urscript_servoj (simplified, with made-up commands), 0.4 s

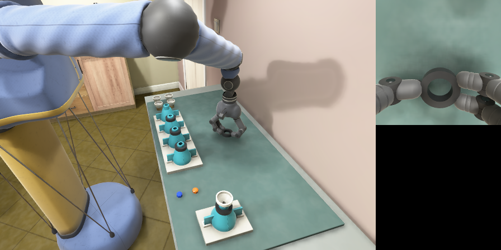R joints 93 30 -117 89 -65 3 14, 823 -184 41, 0 0 -100, -71 71 0, 39, tips 0 -31 158, 15 30 160, -15 31 160. Torso joints 763. Base. Camera 551 -953 668, 9 81 -58, 99 -16 -6
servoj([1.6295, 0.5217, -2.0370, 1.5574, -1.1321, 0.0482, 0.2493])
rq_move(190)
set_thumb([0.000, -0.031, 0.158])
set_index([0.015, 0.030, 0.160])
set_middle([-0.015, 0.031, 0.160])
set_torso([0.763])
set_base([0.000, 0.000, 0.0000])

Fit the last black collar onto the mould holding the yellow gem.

servoj([1.7200, 0.5392, -1.9975, 1.6612, -1.2111, 0.0899, 0.3251])
rq_move(214)
set_thumb([0.000, -0.024, 0.155])
set_index([0.015, 0.024, 0.157])
set_middle([-0.015, 0.024, 0.157])
set_torso([0.764])
set_base([0.000, 0.000, 0.0001])
